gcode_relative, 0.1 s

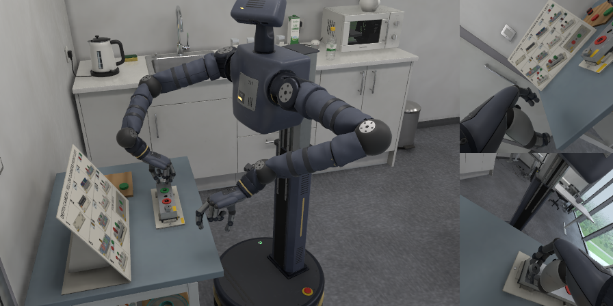R 446 -83 64, 0 -1 -100, -92 39 0, 14, tips 14 33 124, 24 61 126, 6 64 125, -10 40 61, -21 40 55. L 439 329 122, 34 9 -94, -89 36 -29, 66, tips 15 -6 125, 24 -87 125, 7 -87 125, -10 -40 66, -21 -39 59. Base. Camera 873 1213 897, -43 -77 -48, -87 50 -2

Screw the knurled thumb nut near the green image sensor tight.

T1 G91 G1 X-0.8 Y-0.1 Z0.0 A0.1 B0.0 C-12.0 S0.0
T1 M100 (thumb) -0.3 1.0 -0.9
T1 M100 (index) 0.2 -0.9 -0.9
T1 M100 (little) -0.2 0.1 -1.5
T2 G91 G1 X0.0 Y0.0 Z0.0 A0.0 B0.0 C0.0 S65.8
